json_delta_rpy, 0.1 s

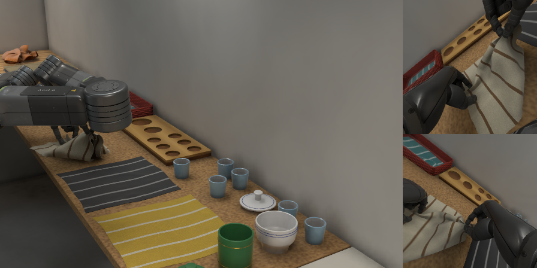R 406 -181 87, 2 10 -99, 98 -20 0, 0, tips 18 41 123, 19 55 124, 7 45 62, -10 43 56, -22 42 51. L 417 -35 16, -4 -10 -99, -93 37 0, 9, tips 15 -31 125, 15 -65 126, 7 -44 74, -10 -40 66, -21 -39 59. Base. Camera -380 -1375 602, 68 65 -35, 69 -72 0

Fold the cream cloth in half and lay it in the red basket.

{"left": {"position": {"x": 0.0, "y": -0.4, "z": -0.3}, "grip": 0.03, "thumb": {"thumb_x": 0.0, "thumb_y": -1.4, "thumb_z": -0.1}, "index": {"index_x": -0.1, "index_y": -1.6, "index_z": -0.4}}}
